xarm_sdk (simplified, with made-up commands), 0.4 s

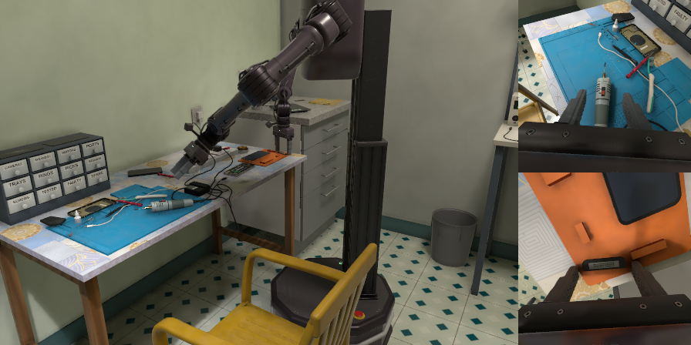R 177 -494 20, 0 0 -100, 62 -79 1, 78. L 579 155 136, 70 30 -65, 38 -92 -1, 52. Base. Camera 273 1504 603, 1 -94 -33, -100 -1 -2
right.set_servo_cartesian([177.3, -493.9, 20.0, 179.7, -0.1, 38.1])
right.set_gripper_position(600)
left.set_servo_cartesian([579.0, 155.2, 135.9, -179.0, -49.8, 21.8])
left.set_gripper_position(403)
base.move(0.0, 0.0, 0.0)

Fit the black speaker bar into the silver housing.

right.set_servo_cartesian([176.5, -493.9, 16.7, 179.8, 0.0, 38.1])
right.set_gripper_position(569)
left.set_servo_cartesian([578.8, 155.3, 136.0, -179.0, -49.8, 21.8])
